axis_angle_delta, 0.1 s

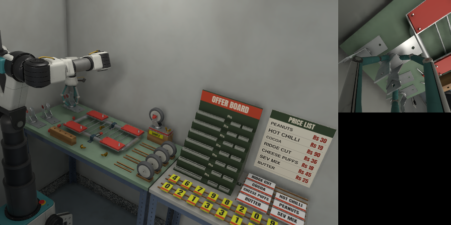R 506 109 83, -1 0 -100, -89 -45 0, 36, tips 0 -24 196, 19 12 198, -22 16 198. Base. Camera -736 -1220 981, 81 38 -45, 49 -86 13

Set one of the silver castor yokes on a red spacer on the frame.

position: 2.5 -7.5 0.7; rotation: -0.75 0.23 0.61 0.7; gripper: 2.1; thumb: 0.0 3.6 -1.3; index: -4.4 -2.5 -2.3; middle: 4.5 -3.2 -2.5
base: 0.0 0.0 0.0
